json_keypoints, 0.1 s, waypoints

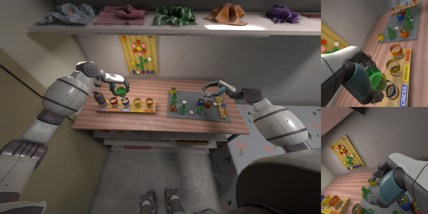R 594 -393 227, 19 83 -52, 98 -18 7, 36, tips 22 30 154, 33 86 154, 9 86 154. L 716 188 192, 2 1 -100, -49 87 0, 57, tips 22 -18 153, 34 -96 155, 9 -95 155. Base. Head -8 53. Camera 121 -10 746, 60 -9 -80, -15 -99 0
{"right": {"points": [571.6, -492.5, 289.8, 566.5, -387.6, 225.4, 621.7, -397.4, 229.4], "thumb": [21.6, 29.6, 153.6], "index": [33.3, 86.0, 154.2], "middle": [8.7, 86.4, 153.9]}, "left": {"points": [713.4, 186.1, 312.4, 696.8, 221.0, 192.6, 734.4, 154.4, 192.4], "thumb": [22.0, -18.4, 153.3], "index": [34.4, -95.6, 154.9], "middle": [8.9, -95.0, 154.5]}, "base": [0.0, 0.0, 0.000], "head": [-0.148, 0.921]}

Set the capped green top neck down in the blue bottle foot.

{"right": {"points": [571.0, -540.3, 285.2, 558.1, -468.7, 185.7, 612.9, -481.1, 185.5], "thumb": [22.4, 30.4, 152.8], "index": [33.2, 85.5, 154.1], "middle": [8.7, 85.8, 154.4]}, "left": {"points": [713.1, 185.3, 311.2, 700.1, 213.8, 191.4, 730.3, 160.3, 191.1], "thumb": [23.3, -38.6, 150.2], "index": [32.4, -86.2, 153.5], "middle": [8.9, -84.4, 151.8]}, "base": [-0.3, -0.1, 0.000], "head": [-0.132, 0.922]}
